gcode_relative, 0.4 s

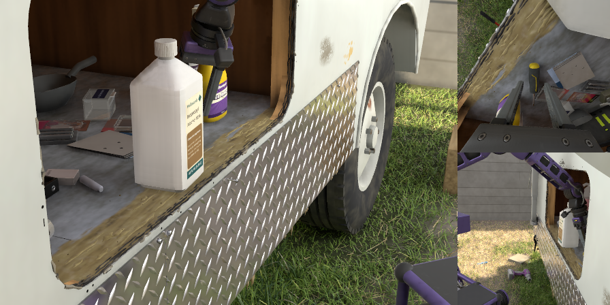R 565 437 65, 32 14 -94, 10 98 18, 44. Camera -585 794 461, 87 -32 -37, -35 -94 0

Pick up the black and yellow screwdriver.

G91 G1 X3.3 Y2.8 Z-0.7 A-0.3 B0.8 C1.1 S44.1
